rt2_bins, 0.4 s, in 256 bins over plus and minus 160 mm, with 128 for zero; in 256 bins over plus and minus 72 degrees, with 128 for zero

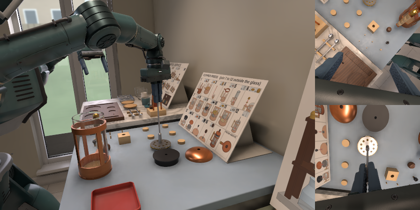R 534 49 201, 1 0 -100, -93 -37 0, 5. L 324 342 310, 21 -36 -91, -86 -50 0, 98. Base. Camera 326 -680 367, 26 93 -24, 96 -29 -6

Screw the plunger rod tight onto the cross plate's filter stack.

0 128 128 128 128 129 58 217 128 128 128 128 128 128 28 128 128 128
